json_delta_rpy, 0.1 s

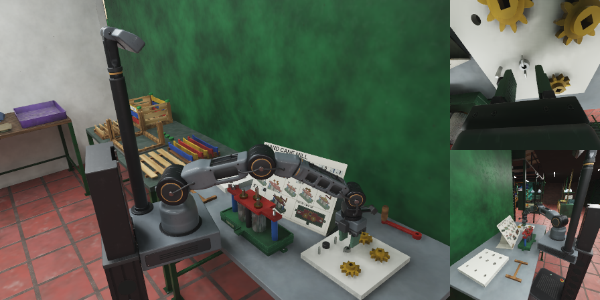R 621 -246 74, 0 0 -100, 25 -97 -1, 37. Base. Camera -99 -1101 918, 28 87 -40, 94 -33 -7

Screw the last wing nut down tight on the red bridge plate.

{"arm": {"position": {"x": -0.7, "y": 0.8, "z": -6.0}}}
